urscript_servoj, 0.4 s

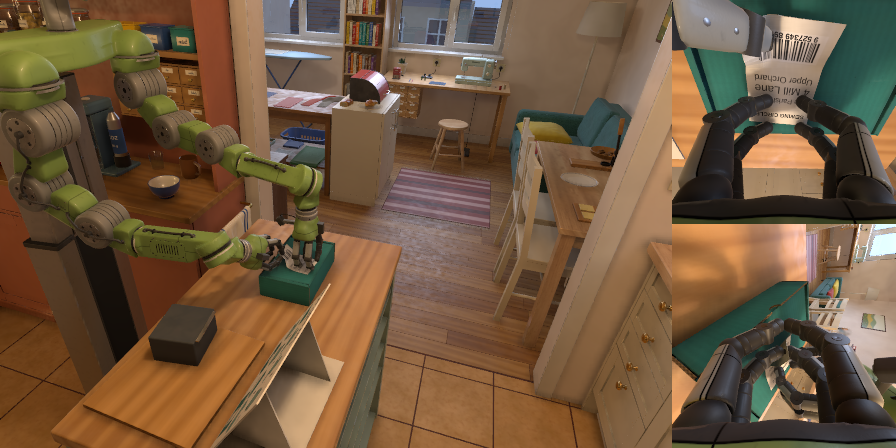R joints 5 -21 71 44 84 -93 -50, 556 -31 102, 31 79 -53, 19 49 85, 0, tips 18 -6 146, 18 7 146, -18 7 146, -18 -8 146. L joints -21 50 24 16 33 -107 -42, 653 -24 85, 3 0 -100, 14 99 1, 25, tips 18 20 146, 18 -20 146, -18 -21 146, -18 21 146. Torso joints 805. Base. Camera 883 -1008 808, -13 85 -51, 98 17 3
servoj([0.0787, -0.3660, 1.2306, 0.7693, 1.4663, -1.6190, -0.8732]) # right
rq_move(255) # right
set_thumb([0.018, -0.006, 0.146]) # right
set_index([0.018, 0.007, 0.146]) # right
set_middle([-0.018, 0.007, 0.146]) # right
set_ring([-0.018, -0.008, 0.146]) # right
servoj([-0.3736, 0.8765, 0.4233, 0.2706, 0.5840, -1.8717, -0.7395]) # left
rq_move(205) # left
set_thumb([0.018, 0.020, 0.146]) # left
set_index([0.018, -0.020, 0.146]) # left
set_middle([-0.018, -0.021, 0.146]) # left
set_ring([-0.018, 0.021, 0.146]) # left
set_torso([0.805])
set_base([0.000, 0.000, 0.0000])

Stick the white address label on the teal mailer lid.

servoj([0.0790, -0.3725, 1.2436, 0.7756, 1.4677, -1.6277, -0.8590]) # right
rq_move(219) # right
set_thumb([0.018, -0.017, 0.146]) # right
set_index([0.018, 0.018, 0.146]) # right
set_middle([-0.018, 0.018, 0.146]) # right
set_ring([-0.018, -0.018, 0.147]) # right
servoj([-0.3711, 0.8842, 0.3847, 0.2714, 0.5736, -1.8417, -0.7561]) # left
rq_move(198) # left
set_thumb([0.018, 0.022, 0.148]) # left
set_index([0.018, -0.022, 0.147]) # left
set_ring([-0.018, 0.022, 0.146]) # left
